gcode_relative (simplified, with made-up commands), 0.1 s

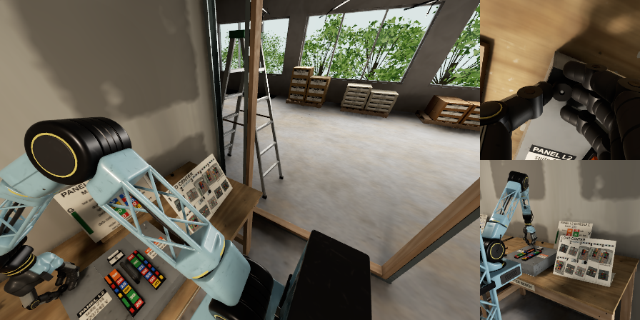R 666 296 115, -1 0 -100, 33 -94 0, 20, tips 0 -20 176, 30 12 176, 0 23 179, -30 12 176. Base. Camera -12 129 836, 44 -70 -56, -84 -53 0

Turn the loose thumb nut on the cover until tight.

G91 G1 X0.1 Y-0.5 Z0.3 A0.1 B0.1 C-10.4 S4.8
M100 (index) 0.0 1.6 0.4
M100 (middle) 0.0 1.1 0.6
M100 (ring) 0.0 1.2 0.0
